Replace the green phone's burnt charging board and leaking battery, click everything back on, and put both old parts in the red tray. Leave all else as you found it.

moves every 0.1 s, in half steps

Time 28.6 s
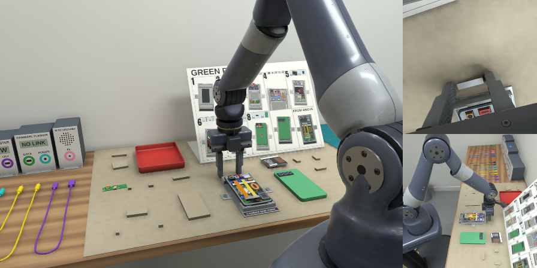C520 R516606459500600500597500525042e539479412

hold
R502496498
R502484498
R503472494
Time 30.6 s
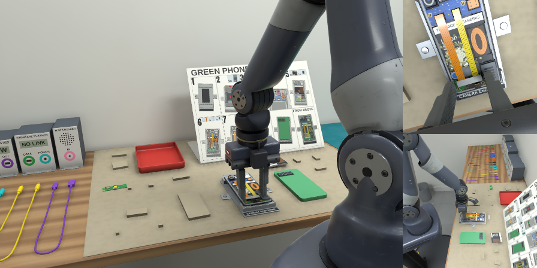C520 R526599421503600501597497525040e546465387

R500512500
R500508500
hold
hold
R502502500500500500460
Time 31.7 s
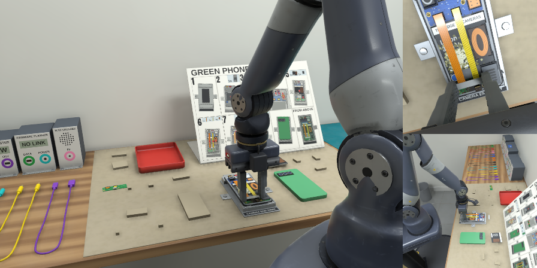C520 R526601421503600501597497525034e545466389

R498472496
R476474478
R452486458
R437500445
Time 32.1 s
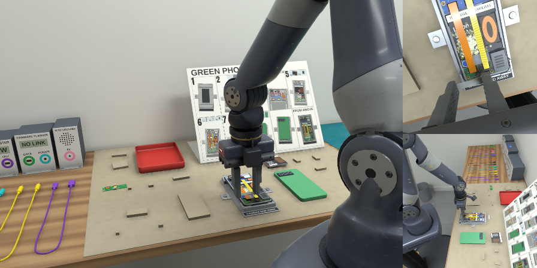C520 R520596416504600501597496525034e546464383

R435514443
R455532460
R476542480
R491536493
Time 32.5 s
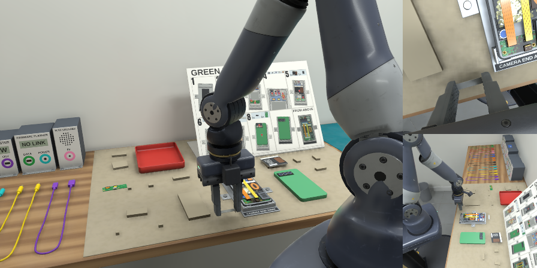C520 R510602407504600501597496525034e536467383

R498524498
R502512500
hold
hold
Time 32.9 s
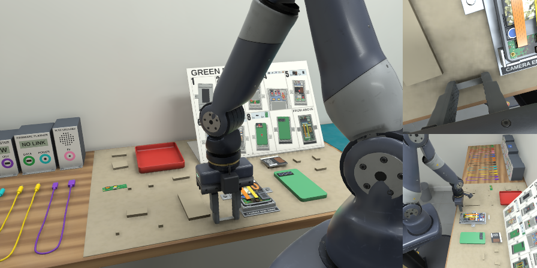C520 R509605407503600501597497525034e533468385

R502500500500500500510
R502500500500500500506
hold
hold
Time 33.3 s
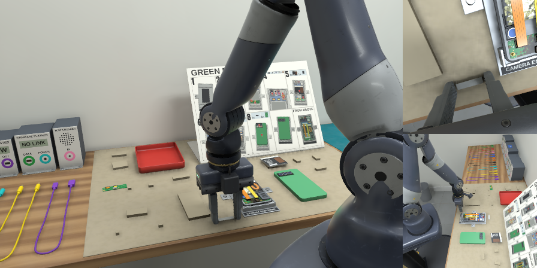C520 R509605407503600501597497525040e533468385

R500492502
R502478502
R511464511500500502500
R526454528
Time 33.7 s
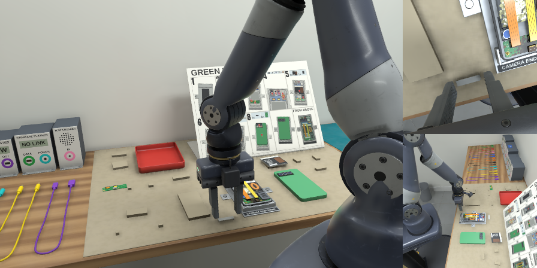C520 R510601408503600501597497525040e538466383

R542462547498500502472
R553480562498500504500
R549502556
R535514539500500502500
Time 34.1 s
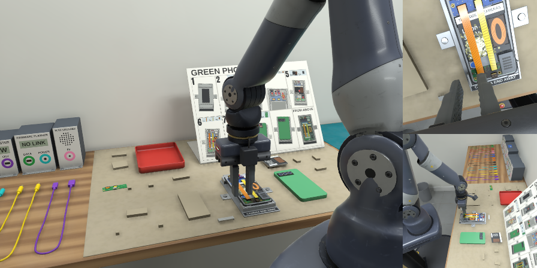C520 R520596419500600500597500525018e546464385

R518514521
hold
R502502502
hold
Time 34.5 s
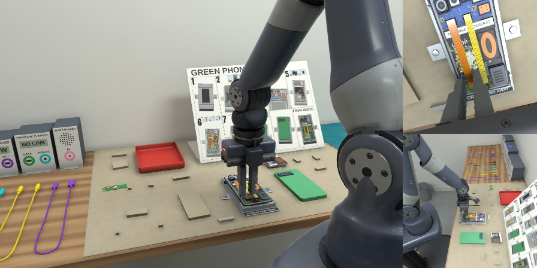C520 R523598422500600500597500525012e546465388

hold
R500506500
R500510500
R500510500
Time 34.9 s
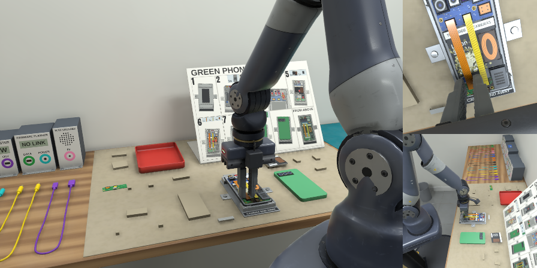C520 R523600422500600500597500525012e545466389

R502508500
hold
hold
hold
R502500500500500500488
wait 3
